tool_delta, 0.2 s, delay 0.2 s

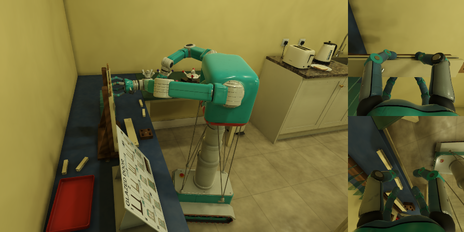R -72 697 1412, -28 95 -15, 64 7 -76, 44, tips 0 -29 123, 29 0 123, 0 28 123, -29 0 123. L -326 534 1080, -95 1 -30, 20 -71 -68, 55, tips 0 34 122, 34 0 122, 0 -34 123, -34 0 123. Base. Camera 1585, 4 55 84, 100 -7 0

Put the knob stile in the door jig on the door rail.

R500500500500500500501t500500500i500500500m500500500r500500500 L506495500500500500485t500473488i463503480m501536482r537503482 B500500500
